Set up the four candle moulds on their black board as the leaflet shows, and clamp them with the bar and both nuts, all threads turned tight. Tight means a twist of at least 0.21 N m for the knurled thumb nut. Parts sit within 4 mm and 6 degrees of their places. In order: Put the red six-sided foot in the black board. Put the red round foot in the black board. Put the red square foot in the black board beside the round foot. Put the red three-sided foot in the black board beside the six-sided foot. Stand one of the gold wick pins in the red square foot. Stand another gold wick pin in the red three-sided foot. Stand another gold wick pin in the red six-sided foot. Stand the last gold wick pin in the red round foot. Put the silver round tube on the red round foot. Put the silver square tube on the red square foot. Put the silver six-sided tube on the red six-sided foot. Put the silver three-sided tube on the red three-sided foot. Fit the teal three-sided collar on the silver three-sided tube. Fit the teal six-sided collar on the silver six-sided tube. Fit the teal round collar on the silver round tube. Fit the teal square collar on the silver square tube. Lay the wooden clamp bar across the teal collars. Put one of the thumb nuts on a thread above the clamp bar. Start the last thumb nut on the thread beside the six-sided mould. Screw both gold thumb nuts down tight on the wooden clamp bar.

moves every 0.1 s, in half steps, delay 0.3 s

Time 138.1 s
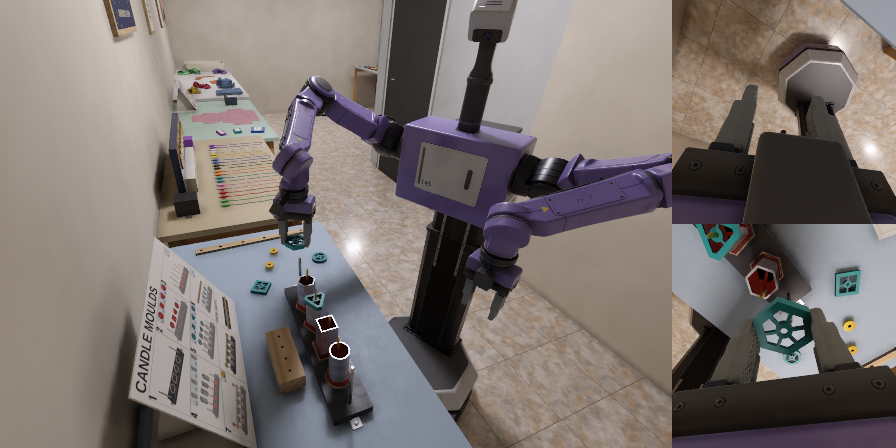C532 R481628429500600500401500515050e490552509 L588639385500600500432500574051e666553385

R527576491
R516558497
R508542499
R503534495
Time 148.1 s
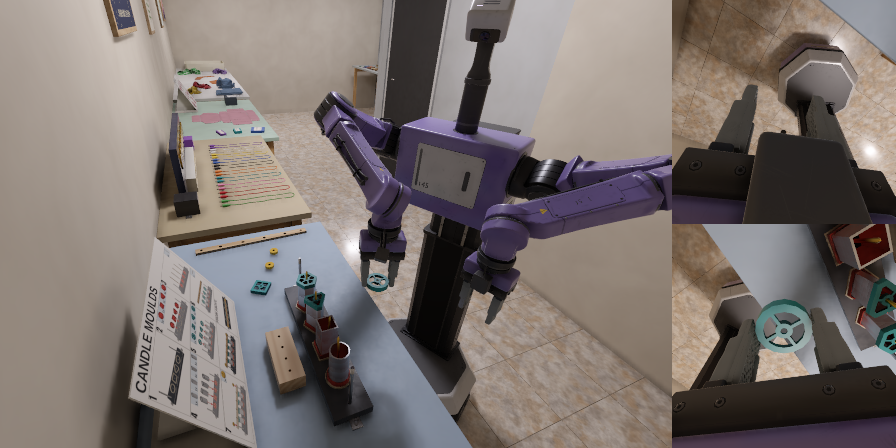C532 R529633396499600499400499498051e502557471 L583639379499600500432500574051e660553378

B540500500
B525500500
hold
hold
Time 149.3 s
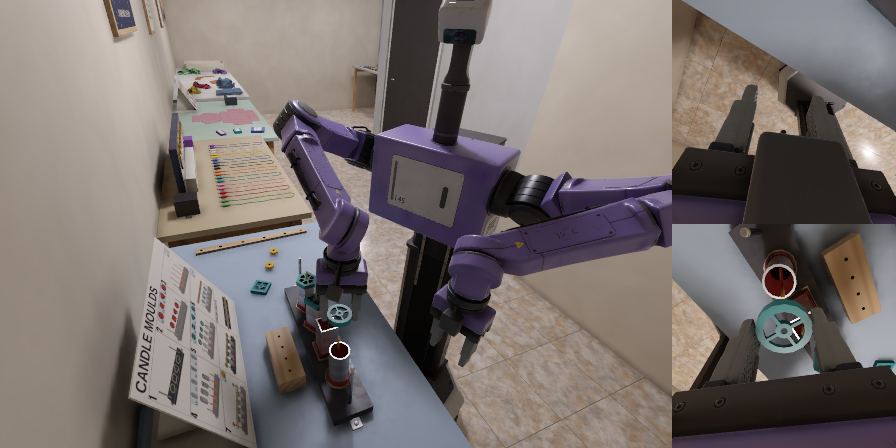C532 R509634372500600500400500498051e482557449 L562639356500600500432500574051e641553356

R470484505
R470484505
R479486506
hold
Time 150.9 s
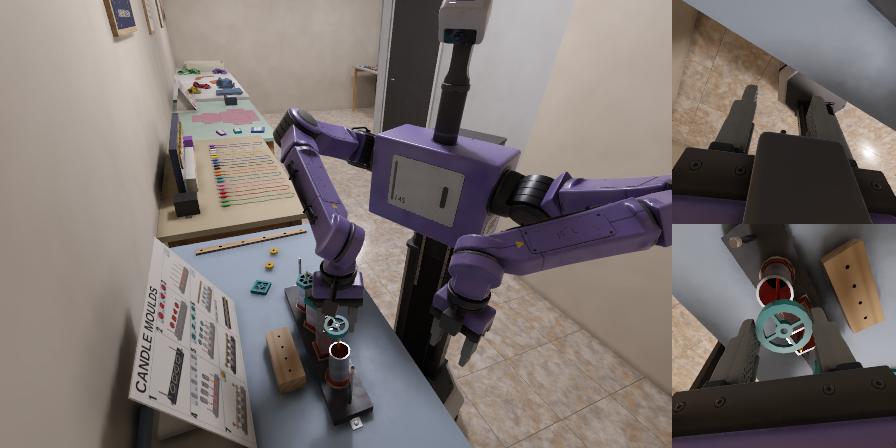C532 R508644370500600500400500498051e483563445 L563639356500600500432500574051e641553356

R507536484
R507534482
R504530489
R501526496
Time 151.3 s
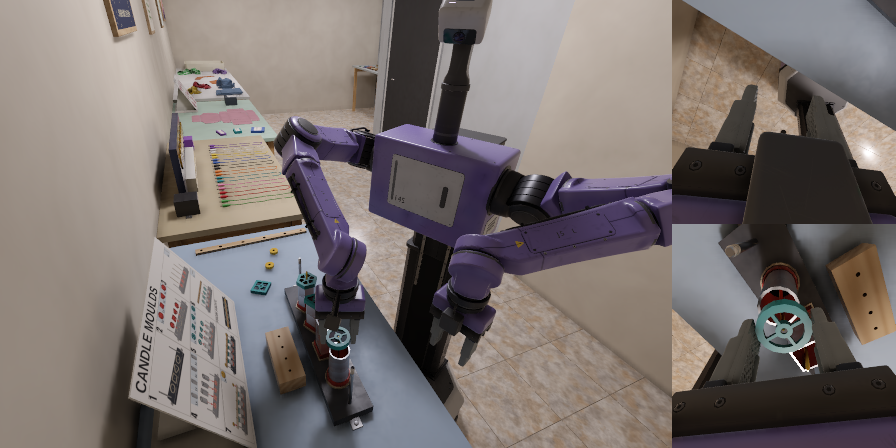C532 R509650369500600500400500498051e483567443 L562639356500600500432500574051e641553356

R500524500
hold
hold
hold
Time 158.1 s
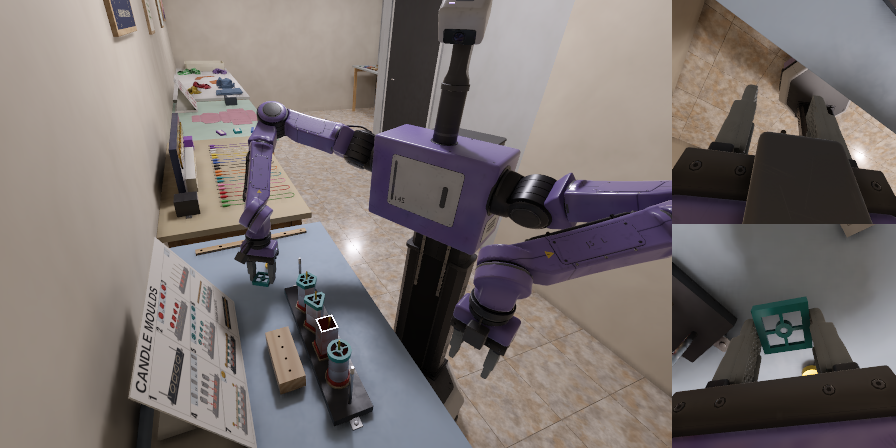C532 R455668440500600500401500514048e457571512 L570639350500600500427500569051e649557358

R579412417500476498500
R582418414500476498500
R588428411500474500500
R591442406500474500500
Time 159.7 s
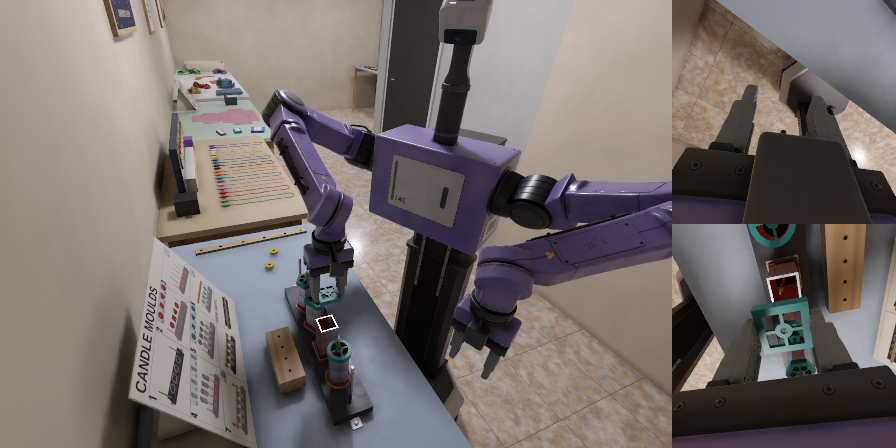C532 R503634388500600501407500464048e473553462 L570639349500600500427500569051e649557358

hold
R501518496500500500500
R504536491e507512481
R506558487
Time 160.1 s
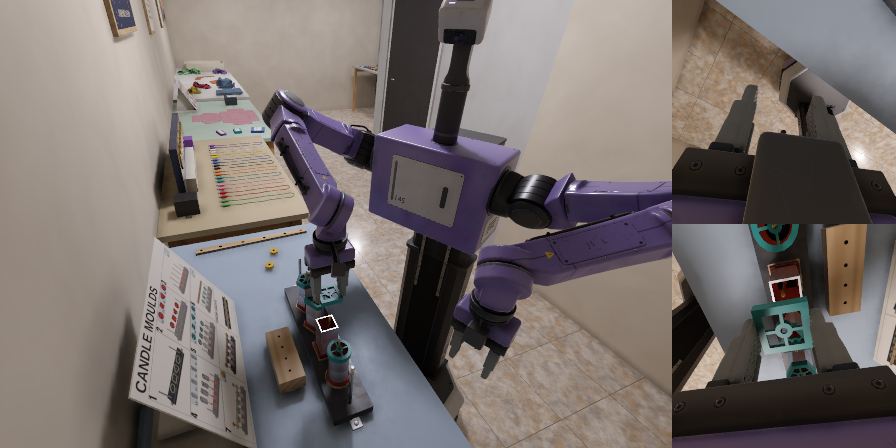C532 R503634387500600500407500464048e474553461 L570639350500600500427500569051e649557358

R505568485
R504560489
R501548494498500500500
R500538500
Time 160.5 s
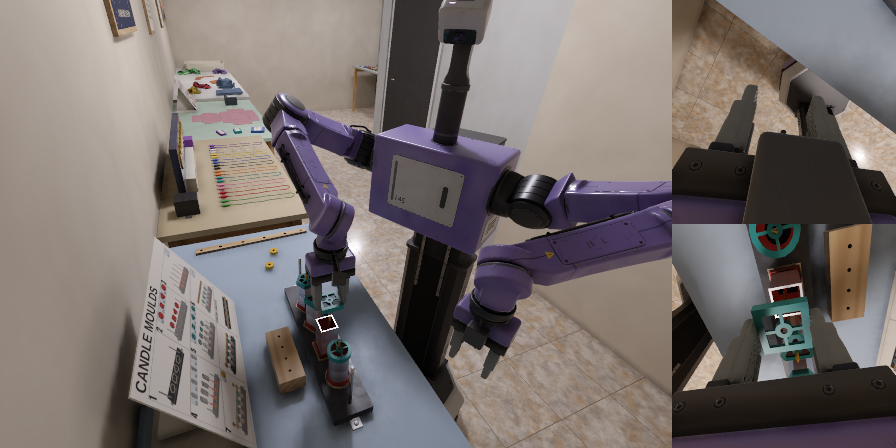C532 R504640386500600500407500464048e474555459 L570639350500600500427500569051e649557358

R497534505
R493534507
R490534510
R490532510
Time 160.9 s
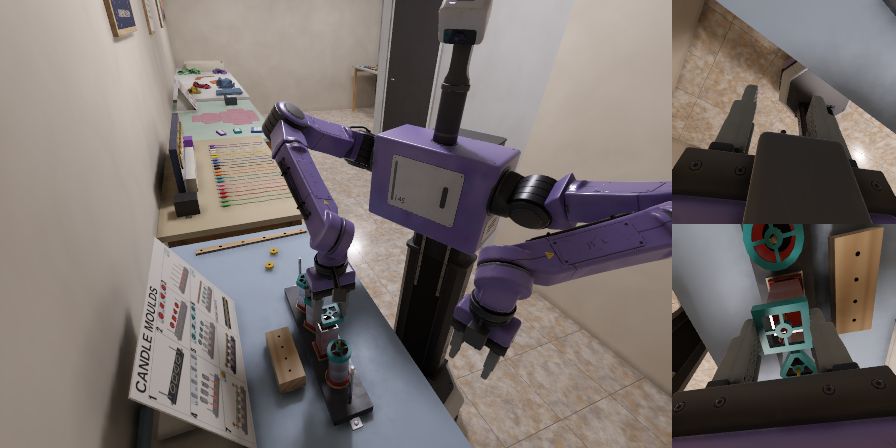C532 R504648385500600500407500464048e474559456 L570639350500600500427500569051e649557358

R493528507
R496524503
R500520502
R500514500
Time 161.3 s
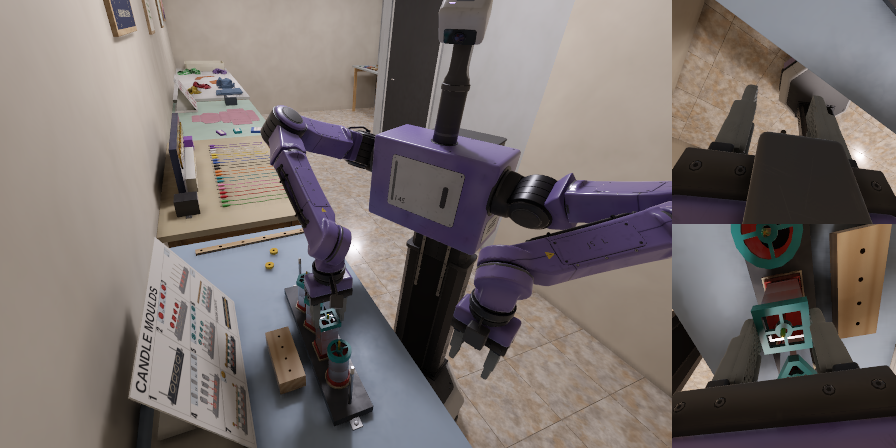C532 R503653386500600499407500464048e473562456 L570639349500600500427500569051e649557358

R500508500
hold
hold
R500500500500500500510
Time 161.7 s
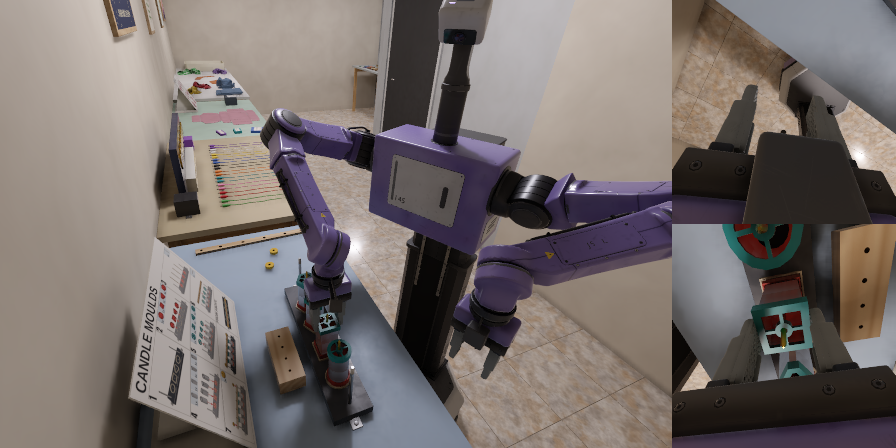C532 R503656386500600499407500464048e473563456 L570639349500600500427500569051e649557358

hold
hold
R500496500
R498480502
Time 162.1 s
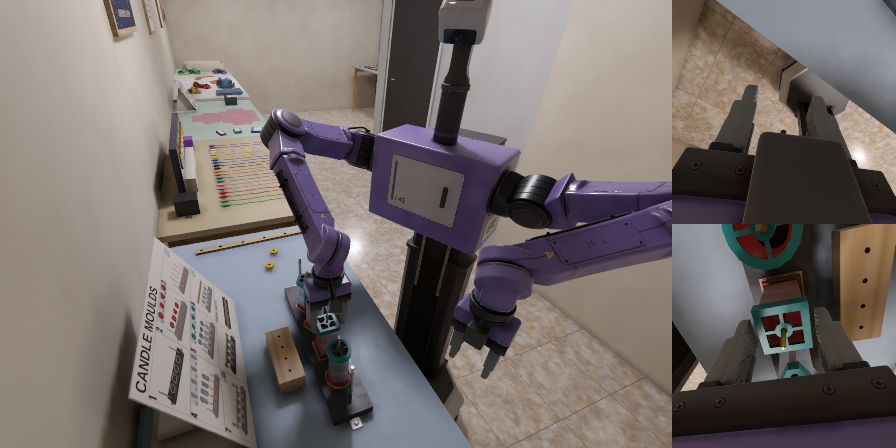C532 R502656386500600500407500464058e473563455 L570639350500600500427500569051e649557358

R497462507500502500500
R488448523500508500500
R477444541500514500497
R458448571500526500500
R444458595500534500500
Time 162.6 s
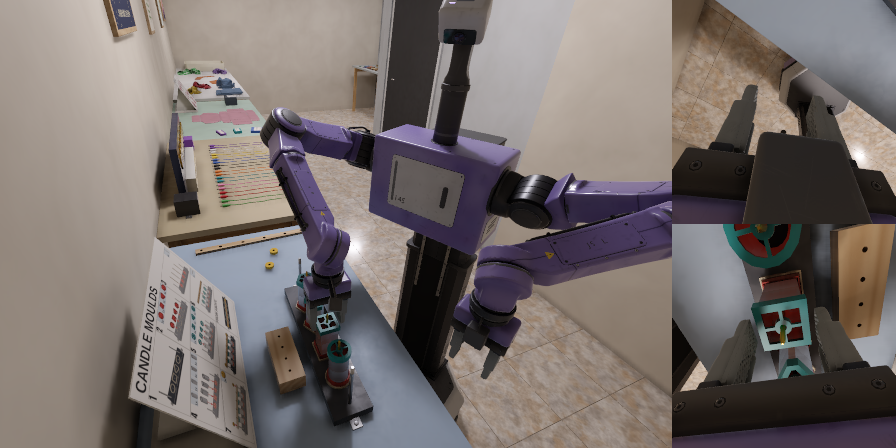C532 R502653387500600500407500464058e472561457 L570639349500600500427500569051e649557358

R433470614502540500500
R429480623502544500500
R425488627502546500500e467486634
R425494627502546500497
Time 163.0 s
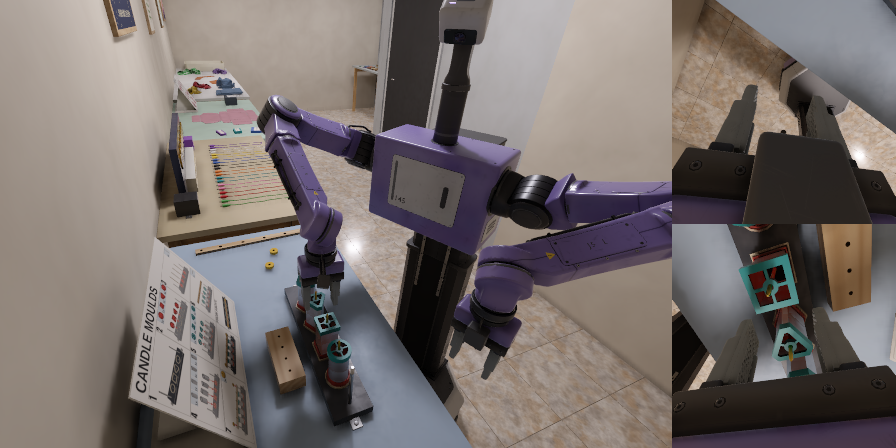C532 R496645397500600499403500477055e466556472 L570639349500600500427500569051e649557358

R426498629502546500500
R426502629502546500500
R428504629502546500500
R428510629502546500500
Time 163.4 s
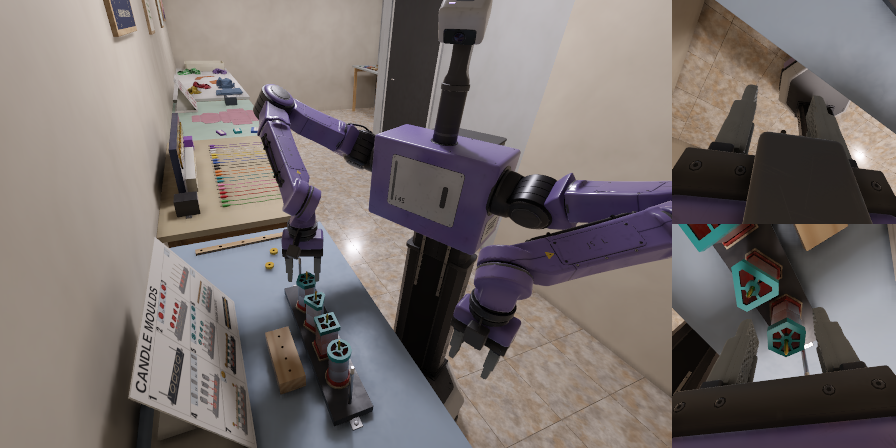C532 R486643414500600499400500498052e462554488 L570639350500600500427500569051e649557358

R427520627502546500500
R431530624502544500500
R437538613502540500500e525620638
R443542602502536502500e531674629
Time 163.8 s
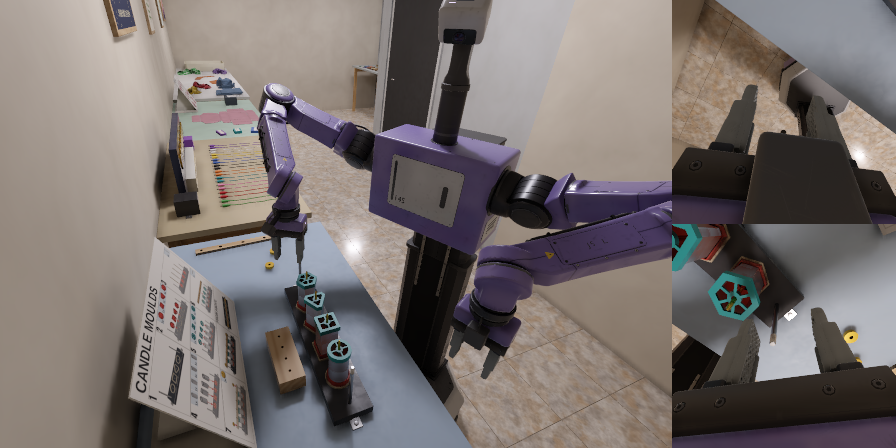C532 R474643434500600499403500522052e461558512 L570639350500600500427500569051e649557358

R448546593502534500497e549718605
R446550597502536500497e575720592
R440556608504542499500 L500500500
R432558622504546501500
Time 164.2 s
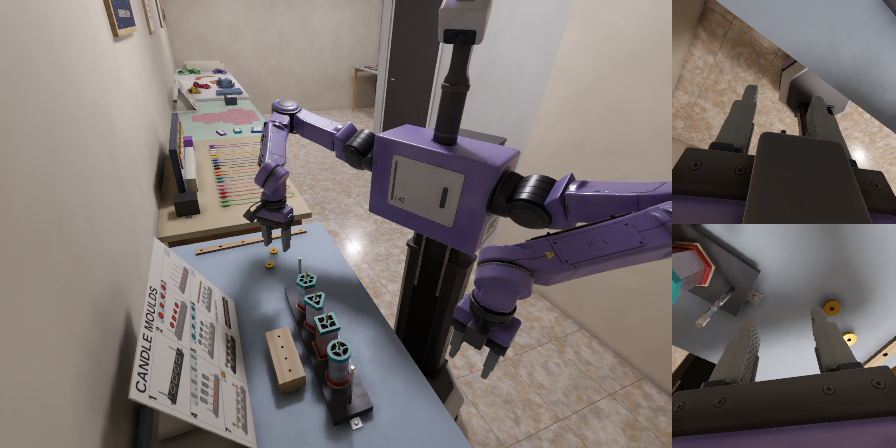C532 R462648454500600499411501545051e466585540 L570639350500600500427500569051e649558358

R430558628504546501500
R430558630504546501500
R430560628504544501500
R429560626504544501500
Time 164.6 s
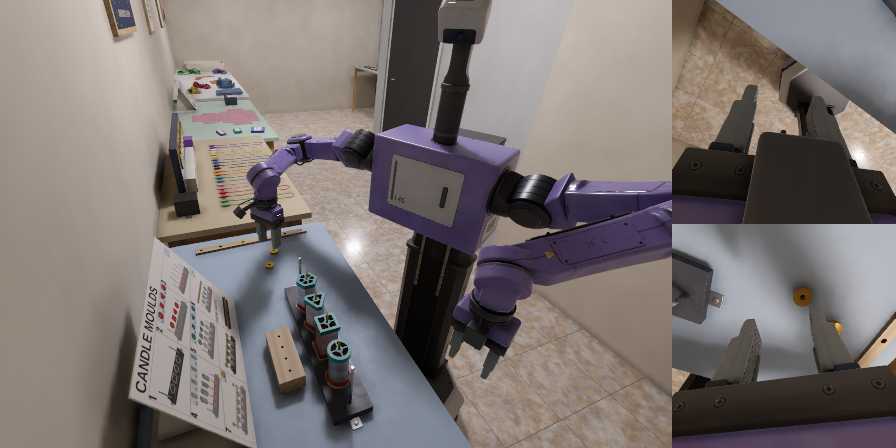C532 R455655467501600498420502560049e477606549 L570639350500600500427500569051e649557358

R429558625504542499500
R430556622504542499500
R437552613502540500500e540524509
R448544593502532502500e529522503
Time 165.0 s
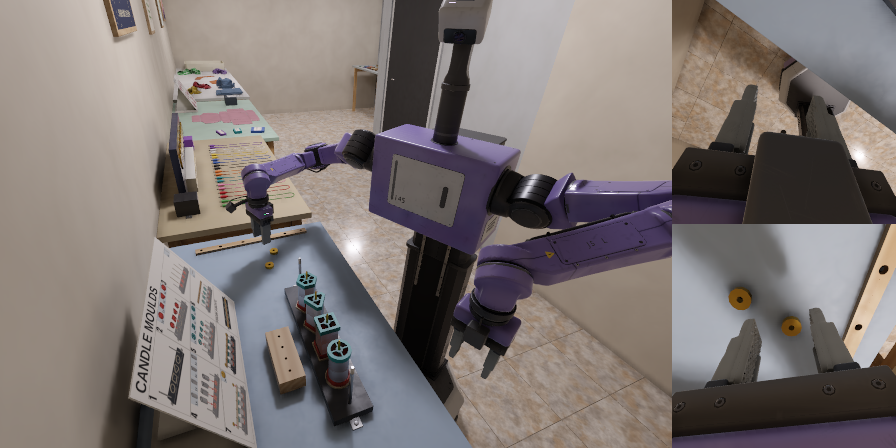C532 R444664486500600498437501577049e491615556 L570639350500600500427500569051e649557358

R462532570502524502500
R477518541
hold
R496504509
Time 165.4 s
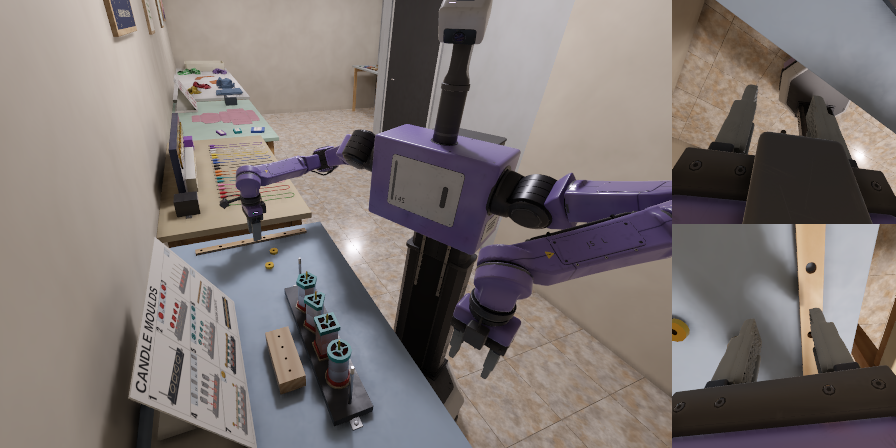C532 R435672503501600499455501589049e498619558 L570639350500600500427500569051e649557358

hold
hold
hold
R500518500
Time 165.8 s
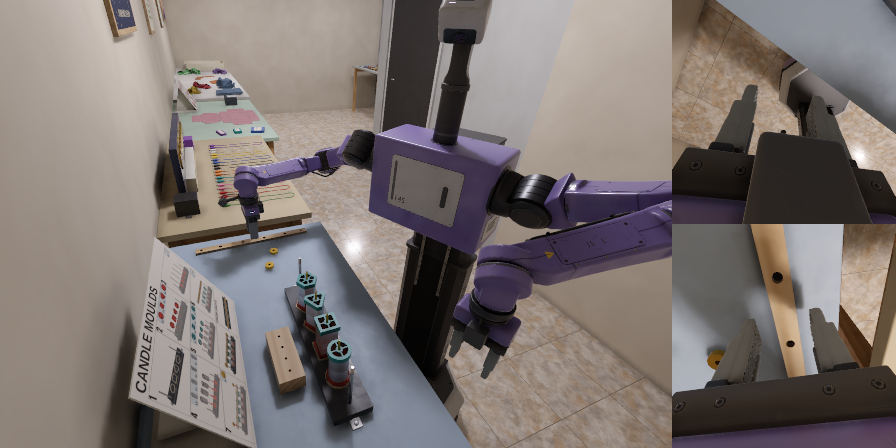C532 R432674508500600500460500592049e499620558 L570639350500600500427500569051e649557358

R502534498
R502544498
R502544500
R500530500
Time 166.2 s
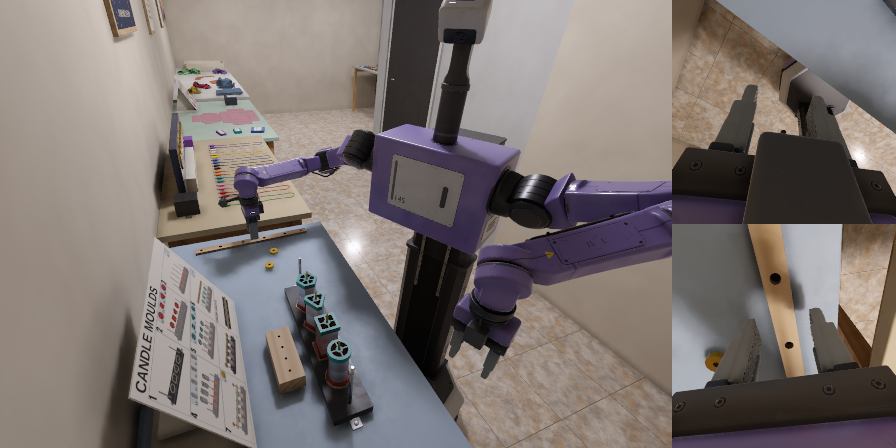C532 R432676508500600500460500592049e499620558 L570639350500600500427500569051e649557358

hold
hold
hold
hold
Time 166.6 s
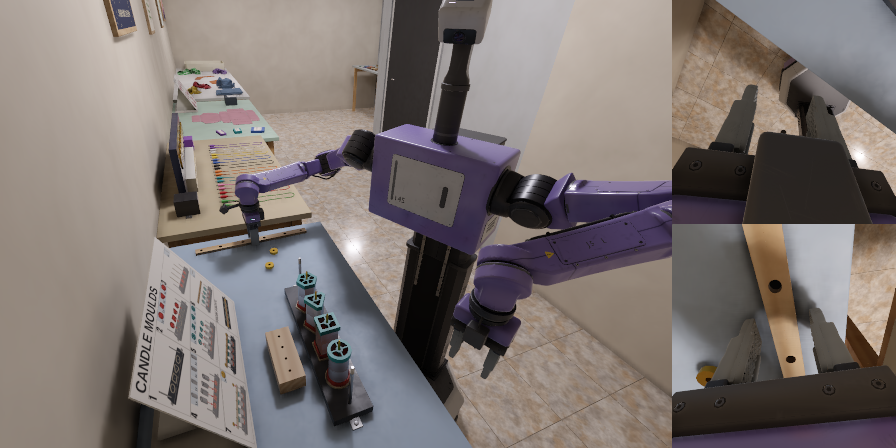C532 R432682508500600500460500592049e500622557 L570639350500600500427500569051e649557358

R500500500500500500460
R500500500500500500460
R500500500500500500465
hold
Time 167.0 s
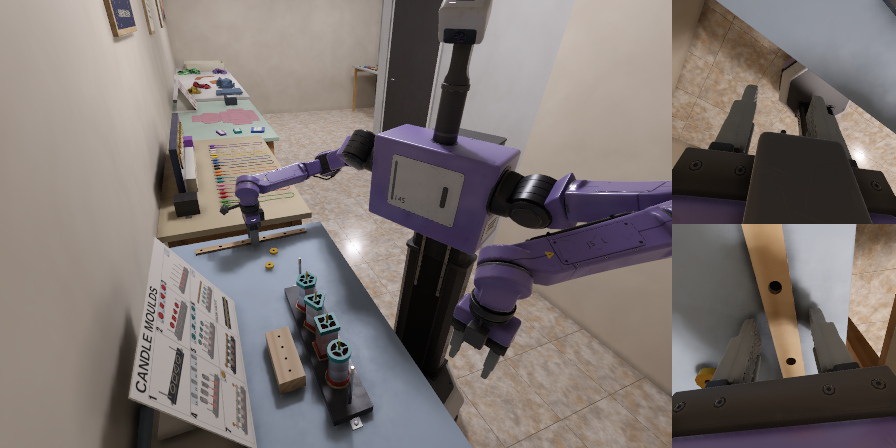C532 R432682508500600500460500592048e500622557 L570639350500600500427500569051e649557358

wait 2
R502480500
R504460497
R511440484500494500500
R520430464500486500500
R537432436500476500500
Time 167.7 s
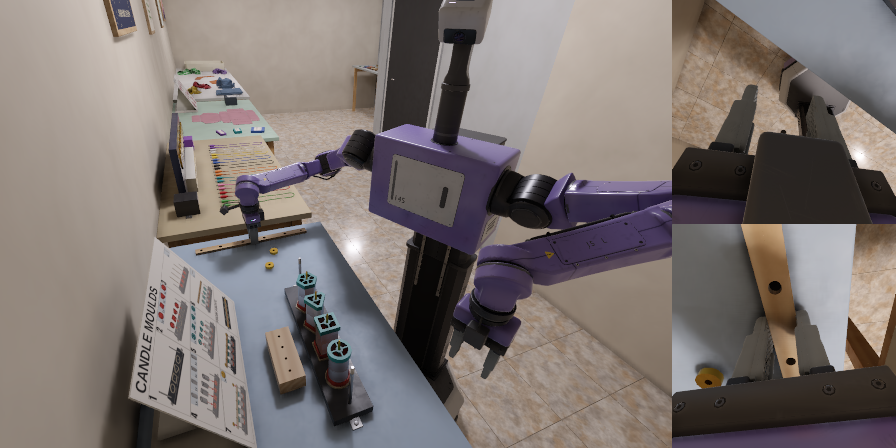C532 R432682508500600500460500592025e500622557 L570639350500600500427500569051e649557358

R554436413500466500500e469476495
R564440395500460500500e459476489
R569442388500456498500e448474483 Le504506499
R571440386500454498500e435466475
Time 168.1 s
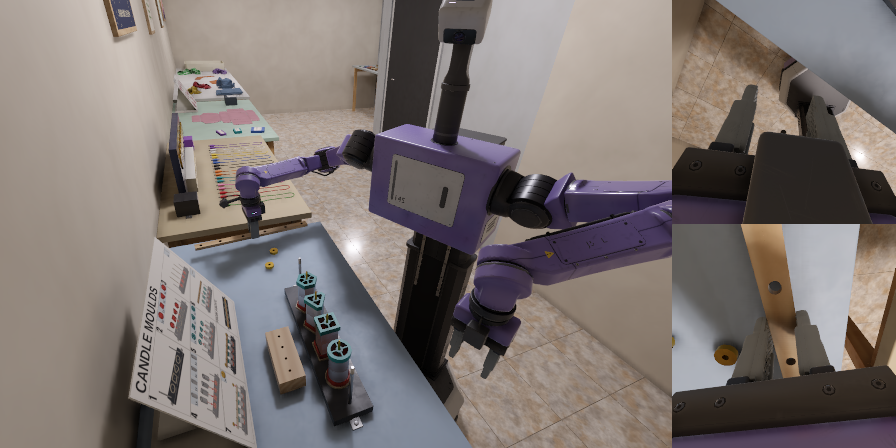C532 R434672504500600500455500589025e498618558 L570639350500600500427500569051e649557358

R573442383500454498500e425464467
R572442381500452500500
R574444381500452500500
R574444381498452500500
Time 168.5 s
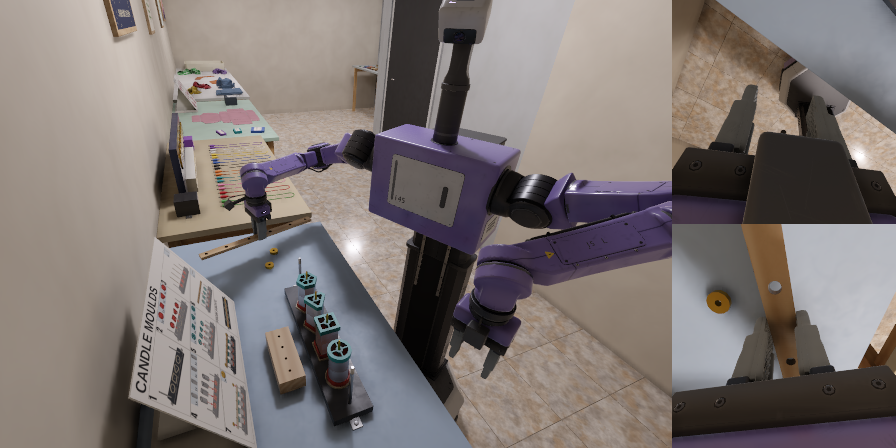C532 R444663487500600500436500577025e491614556 L570639350500600500427500569051e649558358

R573448383498452500500
R573450383498454498500e405304401
R571452386500456498500e423284378
R574456381500456498500e444308358
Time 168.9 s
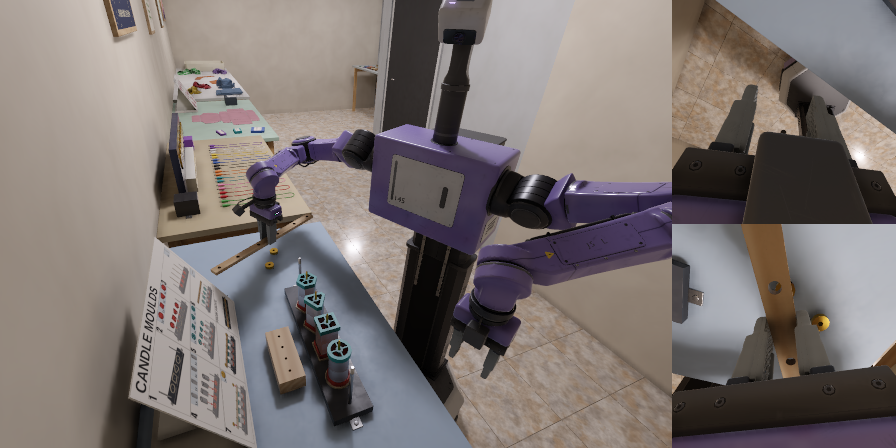C532 R455654468499600501419499558025e477605549 L570639350500600500427500569051e650558358

R579462374499454496500
R582470369497452496500
R584480367497450496500
R584488367497450496500
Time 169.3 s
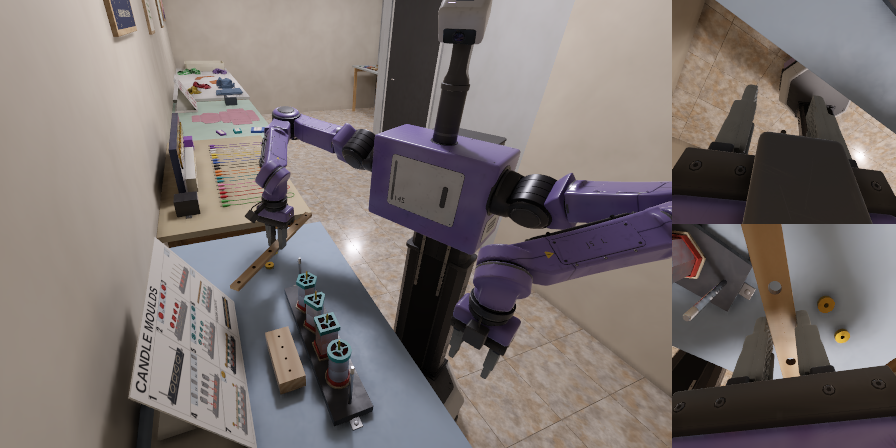C532 R466647451499600501407498536025e463575532 L570639350500600500427500569051e649558358

R582492367497448496500
R582496367496448499500
R582498367496448499500
R582500369496450499500
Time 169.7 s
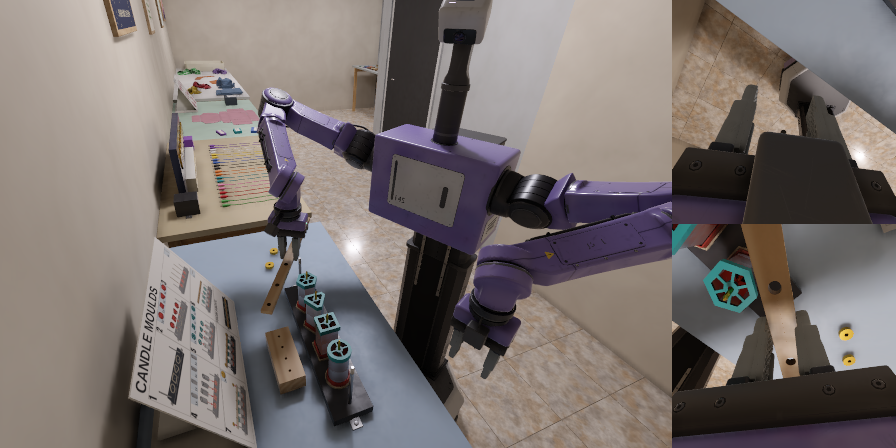C532 R479643428499600502400499507025e460558501 L570639350500600500427500569051e649558358

R579500374498452498500
R566502395498460498500
R550504418498470498500
R531502448498480498500
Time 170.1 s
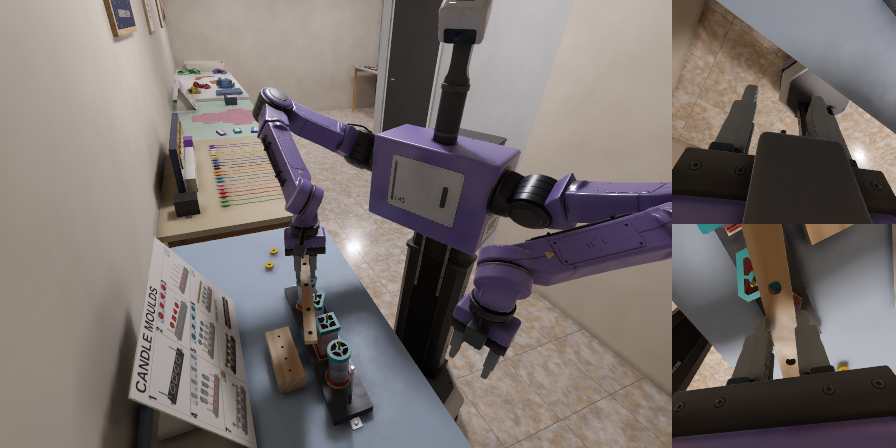C532 R490643411499600501401499483025e462556483 L570639350500600500427500569051e649558358

R515500473498490498500
hold
hold
R500500498
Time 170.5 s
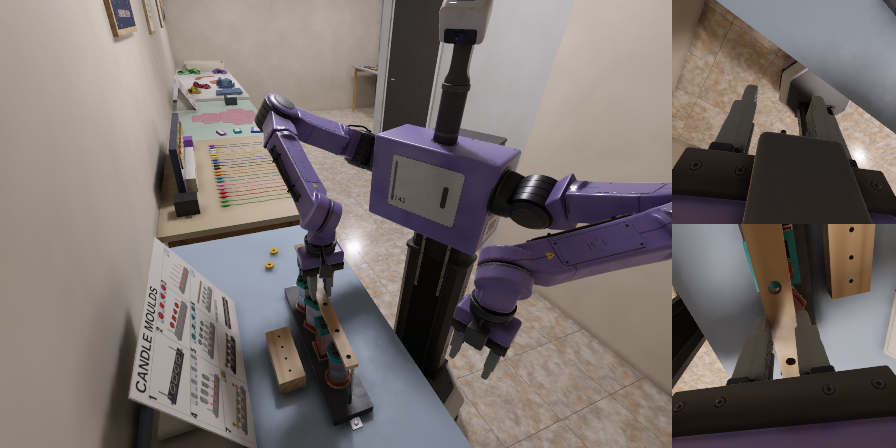C532 R498643397500600501406500465025e467557468 L570639349500600500427500569051e649558358

hold
hold
R498504500498500500500
R496508501
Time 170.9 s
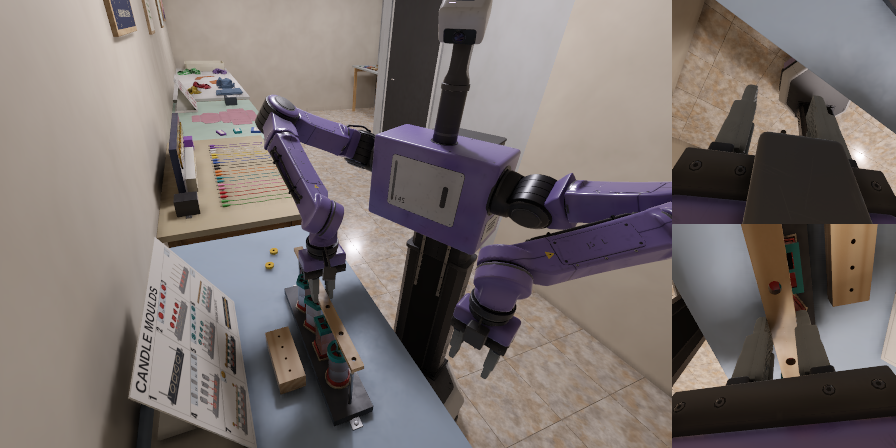C532 R499643395500600500407500463025e468558467 L570639350500600500427500569051e649558358

R496512501
R498514500
R500516498
R500516500
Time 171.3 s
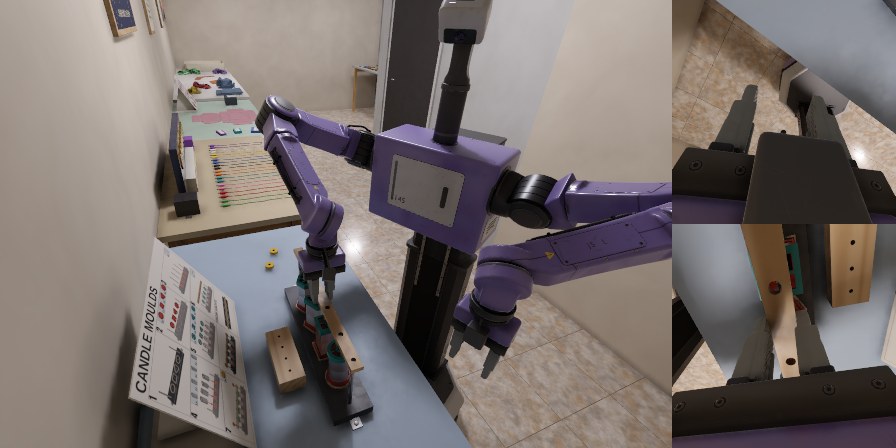C532 R499644395500600500407500463025e468558467 L570639350500600500427500569051e649558358

R500516500
R500514500
R500514500
R500516500
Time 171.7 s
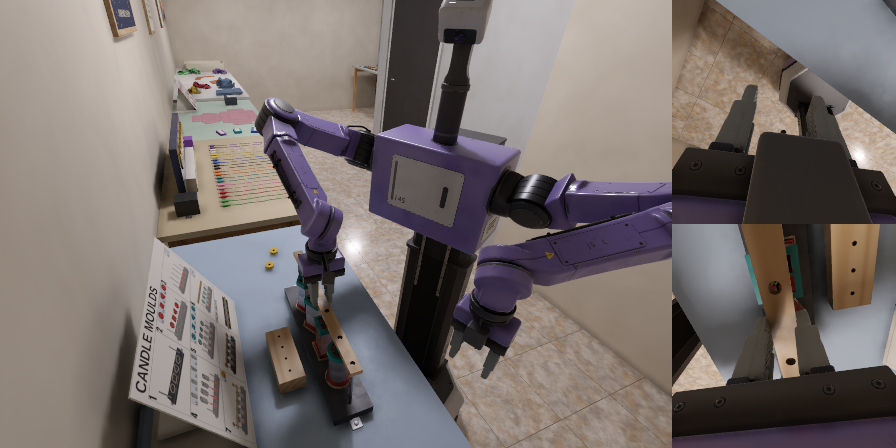C532 R499646395500600500407500464025e467559466 L570639350500600500427500569051e649558358

R500516500
R500516500
R500514500
R500514502
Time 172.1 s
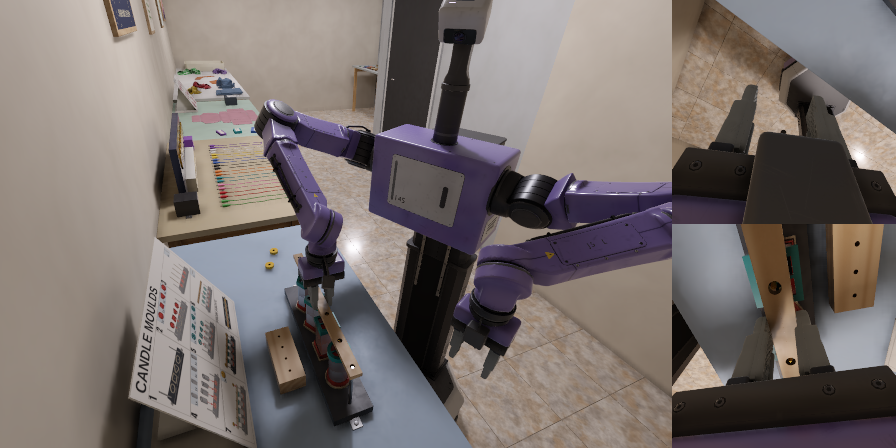C532 R499649395500600500407500463025e467560466 L570639350500600500427500569051e649558358

R500516502
R500516502
R500512500
hold
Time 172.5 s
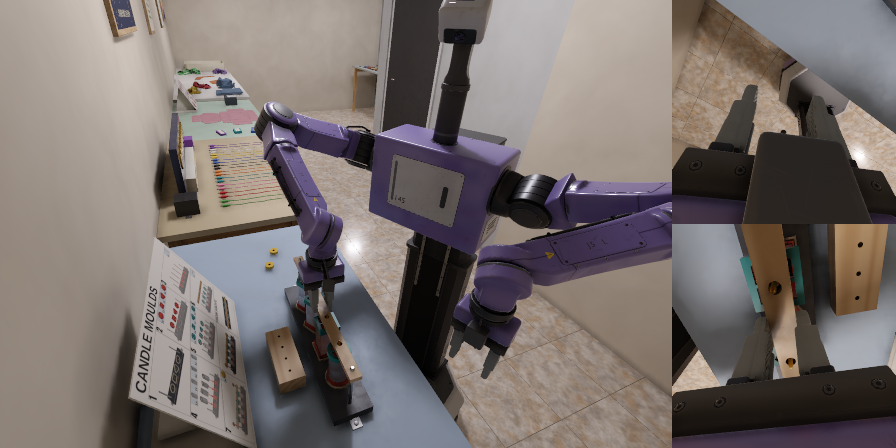C532 R499651395500600499407500463025e467561465 L570639350500600500427500569051e649558358

hold
hold
R500500500
hold
hold
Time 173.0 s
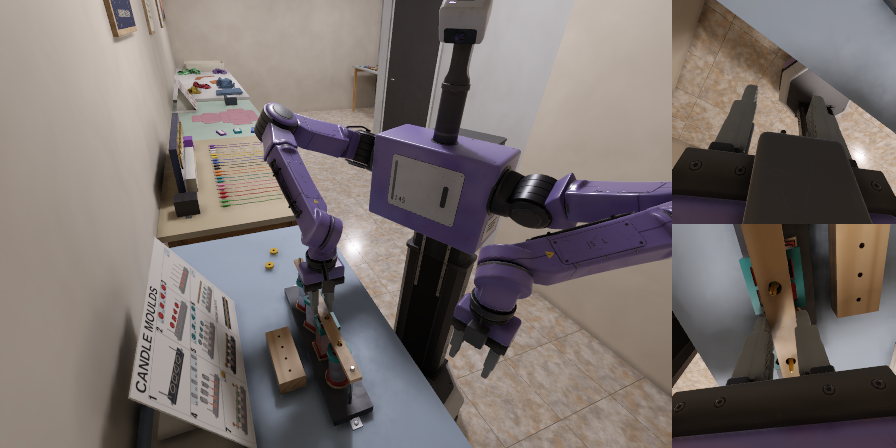C532 R499652395500600499407500464025e467562465 L570639350500600500427500569051e649558358

hold
hold
hold
R498500500
R496502503
